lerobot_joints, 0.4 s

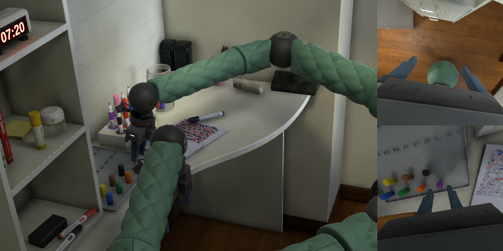R joints 95 31 -96 91 84 -80 56, 891 -81 822, 20 1 -98, 7 -100 0, 34. L joints 88 53 -80 126 94 -98 73, 613 188 865, 0 0 -100, 0 -100 0, 110. Torso joints 465. Base. Camera 9 1191 1768, 42 -77 -49, -89 -45 -7
{"right_j1.pos": 95.4, "right_j2.pos": 31.5, "right_j3.pos": -95.6, "right_j4.pos": 90.7, "right_j5.pos": 84.4, "right_j6.pos": -80.1, "right_j7.pos": 56.2, "right_grip.pos": 31, "left_j1.pos": 88.4, "left_j2.pos": 52.6, "left_j3.pos": -80.0, "left_j4.pos": 126.0, "left_j5.pos": 93.9, "left_j6.pos": -97.6, "left_j7.pos": 73.5, "left_grip.pos": 100, "t1.pos": 465.0, "forward.pos": 0.0, "left.pos": 0.0, "turn_left.pos": 0.0}

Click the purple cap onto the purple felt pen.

{"right_j1.pos": 93.1, "right_j2.pos": 30.9, "right_j3.pos": -96.1, "right_j4.pos": 89.4, "right_j5.pos": 82.5, "right_j6.pos": -78.4, "right_j7.pos": 55.8, "right_grip.pos": 31, "left_j1.pos": 88.4, "left_j2.pos": 52.6, "left_j3.pos": -80.0, "left_j4.pos": 126.0, "left_j5.pos": 93.9, "left_j6.pos": -97.6, "left_j7.pos": 73.5, "left_grip.pos": 100, "t1.pos": 465.0, "forward.pos": 0.0, "left.pos": 0.0, "turn_left.pos": 0.0}
